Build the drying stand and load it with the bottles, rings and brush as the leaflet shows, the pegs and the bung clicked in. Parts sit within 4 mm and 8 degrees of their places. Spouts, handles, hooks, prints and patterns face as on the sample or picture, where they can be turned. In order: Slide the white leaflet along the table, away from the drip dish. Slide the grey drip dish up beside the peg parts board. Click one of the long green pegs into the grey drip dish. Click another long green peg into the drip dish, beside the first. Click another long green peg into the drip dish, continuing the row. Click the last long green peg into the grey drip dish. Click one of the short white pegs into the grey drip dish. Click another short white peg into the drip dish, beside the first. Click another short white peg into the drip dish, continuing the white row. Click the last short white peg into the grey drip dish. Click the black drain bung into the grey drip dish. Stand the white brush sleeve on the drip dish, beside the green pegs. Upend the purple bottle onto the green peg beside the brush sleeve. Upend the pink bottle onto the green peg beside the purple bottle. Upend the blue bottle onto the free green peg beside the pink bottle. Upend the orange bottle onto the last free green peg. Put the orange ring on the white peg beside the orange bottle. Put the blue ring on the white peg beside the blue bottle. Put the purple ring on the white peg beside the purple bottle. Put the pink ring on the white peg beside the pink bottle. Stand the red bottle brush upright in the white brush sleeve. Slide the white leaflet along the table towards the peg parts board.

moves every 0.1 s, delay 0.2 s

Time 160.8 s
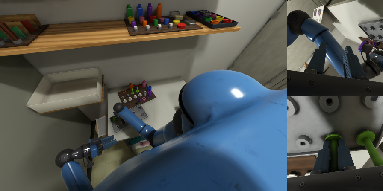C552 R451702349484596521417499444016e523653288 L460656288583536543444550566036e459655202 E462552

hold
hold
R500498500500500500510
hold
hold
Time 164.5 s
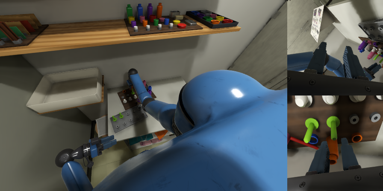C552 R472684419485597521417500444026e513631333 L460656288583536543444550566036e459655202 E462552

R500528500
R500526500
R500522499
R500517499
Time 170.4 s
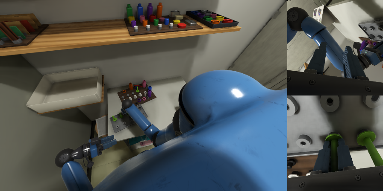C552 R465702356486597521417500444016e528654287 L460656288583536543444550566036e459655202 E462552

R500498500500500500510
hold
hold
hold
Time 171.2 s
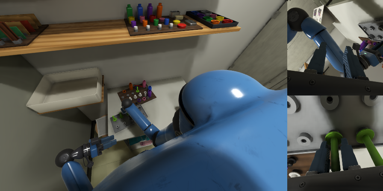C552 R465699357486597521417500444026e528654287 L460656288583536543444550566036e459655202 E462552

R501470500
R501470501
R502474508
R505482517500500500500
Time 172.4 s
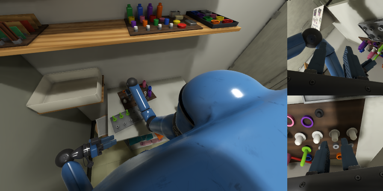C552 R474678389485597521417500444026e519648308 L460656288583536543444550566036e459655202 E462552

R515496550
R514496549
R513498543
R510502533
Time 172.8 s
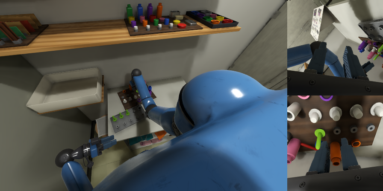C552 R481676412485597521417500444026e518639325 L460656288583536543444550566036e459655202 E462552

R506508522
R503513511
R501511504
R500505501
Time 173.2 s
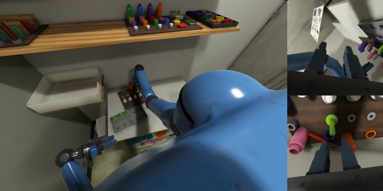C552 R485678425485597521417500444026e518630337 L460656288583536543444550566036e459655202 E462552

hold
hold
hold
R500510500
R501520500
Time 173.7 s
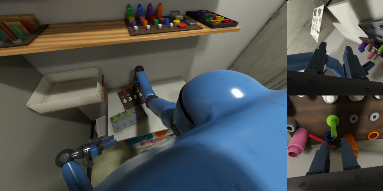C552 R485681426485597521417500444026e518629337 L460656288583536543444550566036e459655202 E462552

R501525500
R500527500
R500527499
R500526499
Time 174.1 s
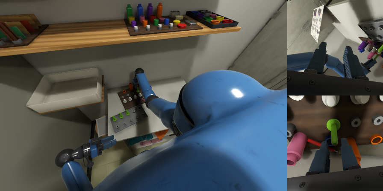C552 R485688426486597521417500444026e518629337 L460656288583536543444550566036e459655202 E462552

R500522500
R500517500
R500509500
hold
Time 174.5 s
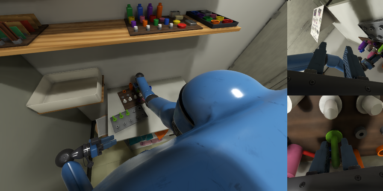C552 R485700426485597521417500444026e518628339 L460656288583536543444550566036e459655202 E462552

R500499500
R500499500500500500474
hold
R500500500
hold
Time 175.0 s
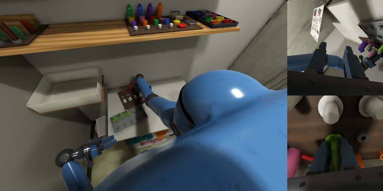C552 R485702426485597521417500444026e518627339 L460656288583536543444550566036e459655202 E462552

hold
hold
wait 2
R500490500
R500479499
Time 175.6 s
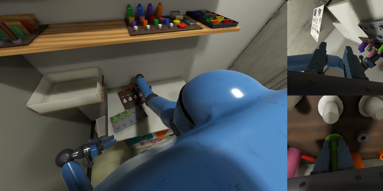C552 R485702426485597521417500444016e518627339 L460656288583536543444550566036e459655202 E462552

R500474495
R499474489
R497477478
R496482466
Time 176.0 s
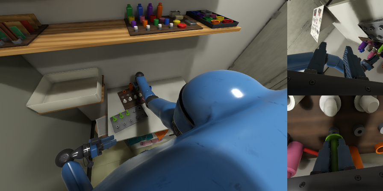C552 R485695425485597521417500444016e518630336 L460656288583536543444550566036e459655202 E462552

R495488456
R495493451
R494496450
R494499450
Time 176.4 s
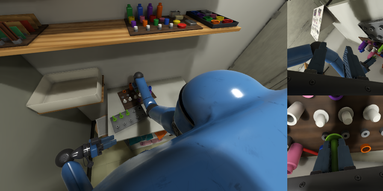C552 R484686411486597522417500444016e520640324 L460656288583536543444550566036e459655202 E462552

R494501449
R494503449
R495505450
R495508453
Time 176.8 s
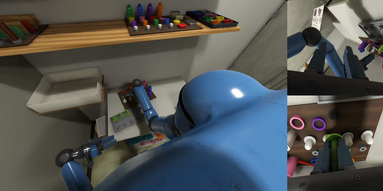C552 R481685389486597522417500444016e523649306 L460656288583536543444550566036e459655202 E462552

R495513460
R497518470
R498519482
R499516492
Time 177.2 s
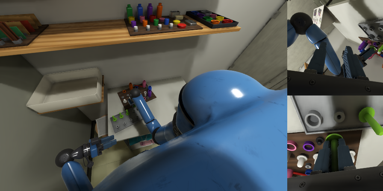C552 R479689369486597522417500444016e529654291 L460656288583536543444550566036e459655202 E462552

R500509498
hold
R500500500
hold
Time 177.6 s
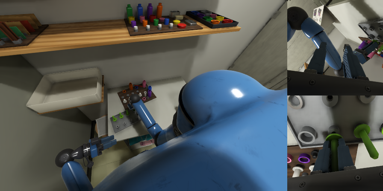C552 R479695364485597521417500444016e531655286 L460656288583536543444550566036e459655202 E462552

R500500500
R500503500
R500507500
R500509499
R500509499
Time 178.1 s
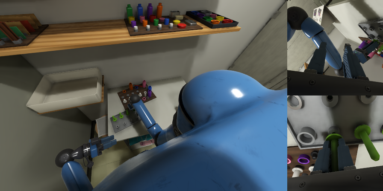C552 R479697364485597521417500444016e531655286 L460656288583536543444550566036e459655202 E462552

R500508500
R501509500
R501515499
R502519498498500499500
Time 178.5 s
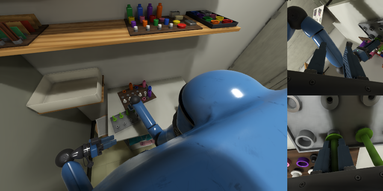C552 R478699364485596522417500444016e531655286 L460656288583536543444550566036e459655203 E462552

R503523497496500498500
R503525497
R499501503500500500500
hold
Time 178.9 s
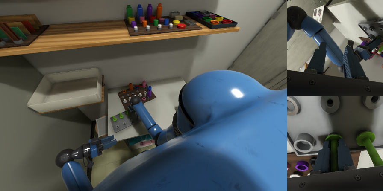C552 R479702364486597521417500444016e531655286 L460656289583536543444550566036e459655203 E462552

hold
hold
hold
hold
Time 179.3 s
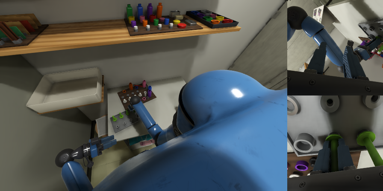C552 R479702364486597521417500444016e531655286 L460656288583536543444550566036e459655202 E462552

hold
R500500501501500501500
R500499500
hold
hold
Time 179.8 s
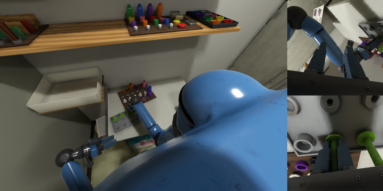C552 R479702364485597521417500444016e532655286 L460656288583536543444550566036e459655202 E462552

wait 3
R500498500
hold
hold
R500498500501500500510
hold
hold
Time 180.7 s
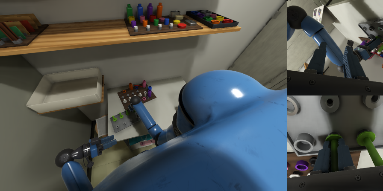C552 R479702364485597521417500444016e532655285 L460656288583536543444550566036e459655202 E462552

hold
R501495500 L504500496
R500486500 L510500488
R500477499 L516500480
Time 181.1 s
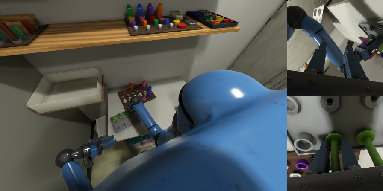C552 R479701364485596522417500444026e532655285 L460656288583536543444550566036e459655202 E462552

R500472499 L520500474
R500470499 L520500474
R500470500 L515499481
R498475503500500500508 L509499489
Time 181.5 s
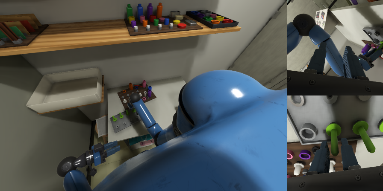C552 R479691364485596522417500444026e531655286 L467656279582536543444550566036e466653194 E462552

R494483507 L503500496
R488492514
R480500522
R474505529
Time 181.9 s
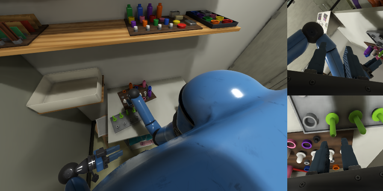C552 R477681366485596522417500444026e528654290 L471656275582536543444550566036e470651188 E462552

R470506534
R468506535
R470505533
R476506528
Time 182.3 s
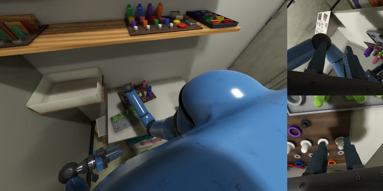C552 R465683379485596522417500444034e520650302 L471656275583536543444550566036e470651188 E462552

R483508521
R489511512
R495514505
R498512502
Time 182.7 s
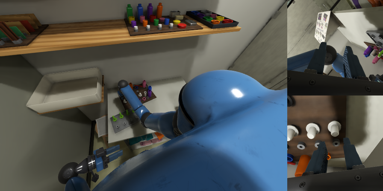C552 R455686390485596522417500444034e511643313 L471656275583536543444550566036e471651187 E462552

R500506501
hold
hold
hold
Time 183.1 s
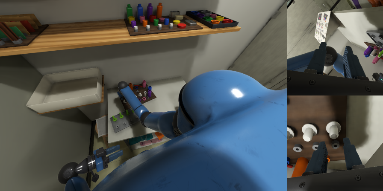C552 R454691391485596522417500444034e510643314 L471656275583536543444550566036e470651188 E462552

R500508499
R500516499
R500520500
R500520501
R500517500
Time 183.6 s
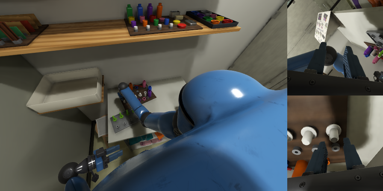C552 R454694391485596522417500444034e510643314 L471656275583536543444550566036e470651188 E462552

R500512500
R500506499
R500501500500500500500
hold
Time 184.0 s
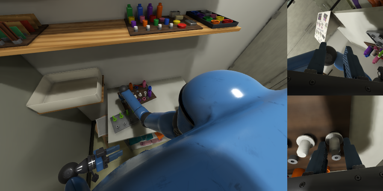C552 R454702391485596522417500444034e510643314 L471656275583536543444550566036e470651188 E462552

R500499500500500500466
hold
hold
hold
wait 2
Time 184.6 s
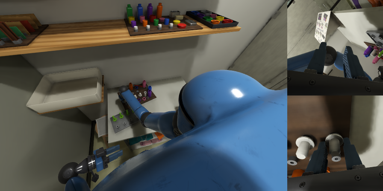C552 R454702391485596522417500444032e510643314 L471656275583536543444550566036e470651188 E462552

hold
hold
R500490500
R500479499
R500471495
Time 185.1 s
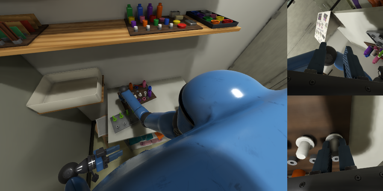C552 R454702391485596522417500444019e510643314 L471656275583536543444550566036e470651188 E462552

R499466488
R497466477
R496469467
R495475460
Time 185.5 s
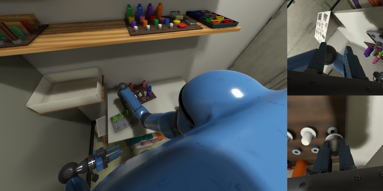C552 R454690389485596522417500444019e511644312 L471656275583536543444550566036e470651188 E462552

R494481455
R494487452
R494491451
R493494451
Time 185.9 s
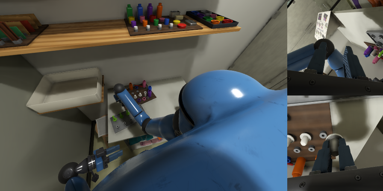C552 R452678372485596523417500444019e513648303 L471656275583536543444550566036e470651188 E462552

R493497451
R494503451
R494510452
R495519458
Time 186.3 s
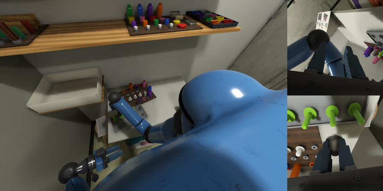C552 R449675350485596523417500444019e516651293 L471656275583536543444550566036e470651188 E462552

R496527465
R497532475
R498532483
R499526491
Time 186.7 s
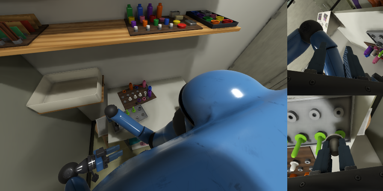C552 R447683331485596523417500444019e523654284 L471656275583536543444550566036e470651188 E462552

R499518496
R500509498
hold
hold
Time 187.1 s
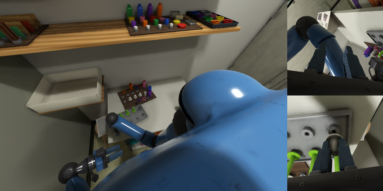C552 R446695326485596522417500444019e526654282 L471656275583536543444550566036e470651188 E462552

hold
R500503501
R500507501
R500509500
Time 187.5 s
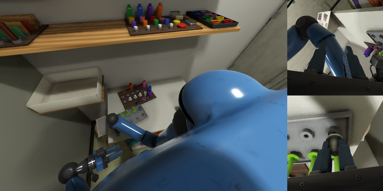C552 R446696326485596522417500444019e527654282 L471656275583536543444550566036e470651188 E462552

R500508500
R500508500
R501509500
R502515500499500499500
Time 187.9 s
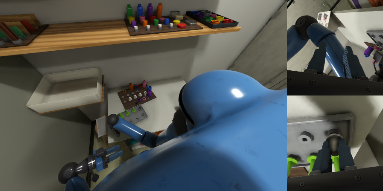C552 R446699326485596522417500444019e527655281 L471656275583536543444550566036e470651188 E462552

R503521500498500497500
R503522500498500497500
R505524500498500497500
R505525500498500497500
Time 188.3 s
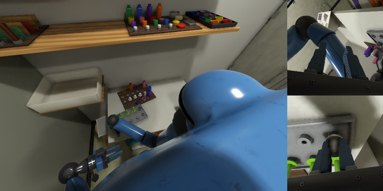C552 R445701327485596522417500444019e526655282 L470656275583536543444550566036e470651188 E462552

R506524500
R506524500498500497500
hold
hold
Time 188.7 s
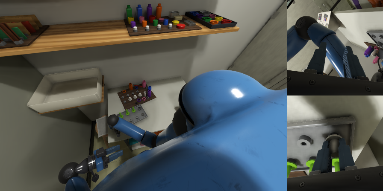C552 R445702327486597522417500444019e526655283 L470656275583536543444550566036e469651189 E462552

hold
R503513500499500498500
R501504500500500500500
R500500500
R500498501501500500500
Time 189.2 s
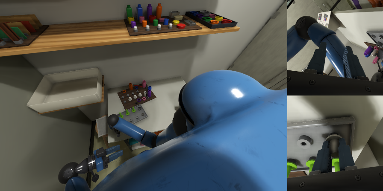C552 R446702327486597521417500444019e526655283 L470656275583536543444550566036e470651189 E462552

hold
hold
R500498500
hold
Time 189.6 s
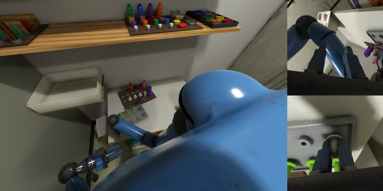C552 R446702326486597521417500444019e527655281 L471656275583536543444550566036e470651188 E462552

R500498500501500501513
hold
hold
hold
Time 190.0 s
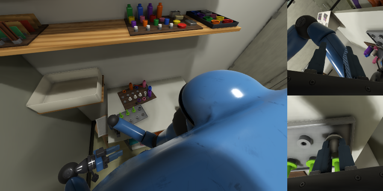C552 R446702326486597522417500444019e527655281 L471656274583536543444550566036e471651187 E462552

hold
hold
R500499500
R500490500
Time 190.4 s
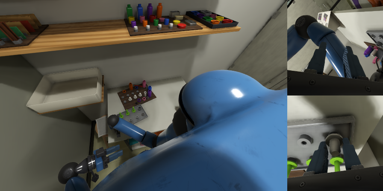C552 R446701326485596522417500444032e527655281 L471656275583536543444550566036e470651188 E462552

R500480500
R502473503500499499500
R505470509500498499503
R510471520499497500500
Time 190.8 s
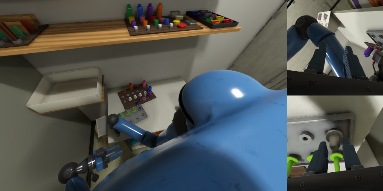C552 R446697326485596522417500444032e527655281 L471656275583536543444550566036e470651188 E462552

R516473530499496500500
R521480537500495500500
R523488542500494499500
R524494544500494499500
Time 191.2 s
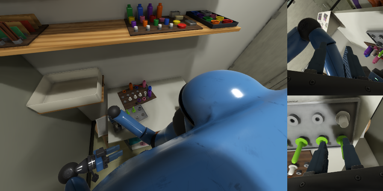C552 R450684335484597521420500440034e525654284 L471656275583536543444550566036e470651188 E462552

R524498544500494500500
R524501544500495500500
R524502545501495500500
R524504545501495500500
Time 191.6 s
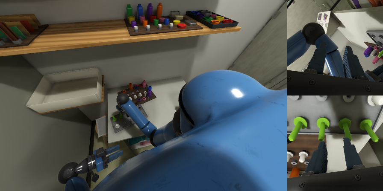C552 R461681354483597519426500433035e524653290 L471656275583536543444550566036e470651188 E462552

R524504544500495499500
R525504544500495499500
R524504544501495500500
R524505544501495500500
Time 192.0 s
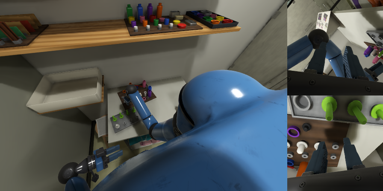C552 R472682374481597517432500427035e523651300 L471656275583536543444550566036e470651188 E462552

R524504544500495500500
R524503543500495500500
R522504541501494500500
R519506535501495500500
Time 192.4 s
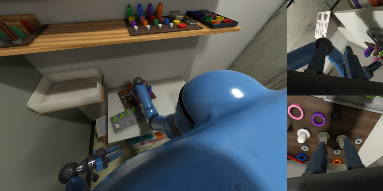C552 R483684394480597515438500422035e523647313 L471656275583536543444550566036e470651188 E462552

R515507527501496500500
R509510516
R504512507501499500500
R501508502
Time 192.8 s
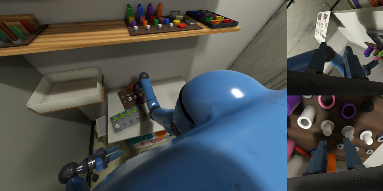C552 R491687409478597514444500417035e525641324 L471656274583536543444550566036e470651187 E462552

R500502500
hold
hold
R500508500
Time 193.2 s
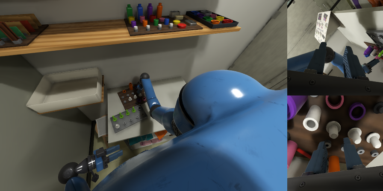C552 R492690411478596515445500416035e525640326 L471656275583536543444550566036e470651188 E462552

R501516500
R501520500499500500500
R500520500
R500517500
